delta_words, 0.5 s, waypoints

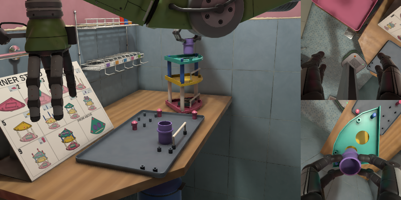R 170 107 1346, 0 100 0, -98 0 -22, 32, tips 19 -25 131, 18 23 131, -18 21 130, -18 -23 131. L -182 140 518, 0 100 0, -10 0 99, 126, tips 18 74 147, 18 -74 147, -18 -74 147, -18 74 147. Base. Camera 409, -1 27 96, 100 4 0

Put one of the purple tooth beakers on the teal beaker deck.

R left 1 down 8 near 1 tipaway 1 close 15t500508496i500486494m500487494r500514494 L right 0 tipaway 0 B500500500
